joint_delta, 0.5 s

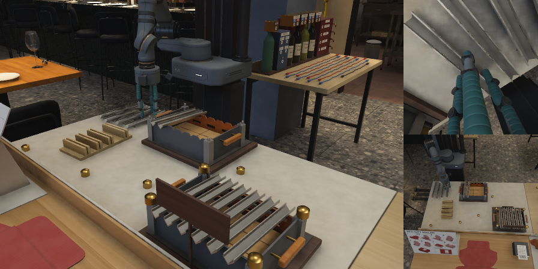R joints 79 -110 36 126 -6 22 23, 351 2 28, 0 0 -100, 5 -100 0, 49. Torso joints 723. Base. Camera 1200 1071 544, -67 -61 -41, -67 74 0

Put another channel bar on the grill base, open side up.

R500500500500500500500479 B500500500
